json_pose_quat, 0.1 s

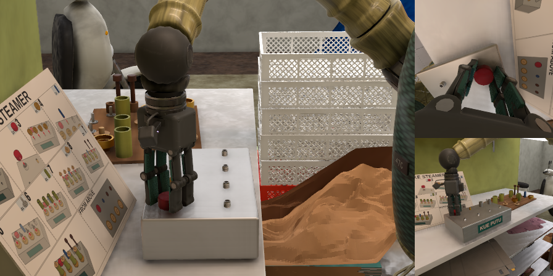R 640 93 100, 0 0 -100, 69 -72 0, 37. Camera 732 1112 581, -14 -92 -35, -99 16 -2
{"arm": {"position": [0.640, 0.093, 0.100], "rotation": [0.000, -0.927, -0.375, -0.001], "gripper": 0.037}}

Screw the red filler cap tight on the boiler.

{"arm": {"position": [0.639, 0.093, 0.091], "rotation": [-0.003, -0.973, -0.229, 0.002], "gripper": 0.027}}
